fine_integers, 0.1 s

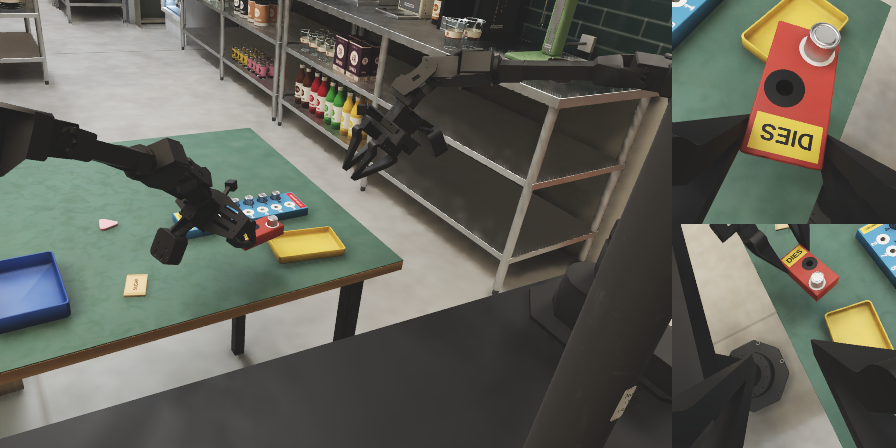R 356 -136 1028, 7 56 -83, 99 -16 -3, 38. L 416 38 892, 20 -59 -78, -94 -33 1, 44. Camera -365 344 1422, 73 -46 -50, -48 -87 11
35613,-13567,102806,-20411,-17190,-6050,3802,41635,3829,89216,21621,-15310,7509,4431

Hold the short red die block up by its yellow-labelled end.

38917,-11341,101388,-20663,-17626,-5986,3801,41637,1342,89361,21021,-15992,7240,3935
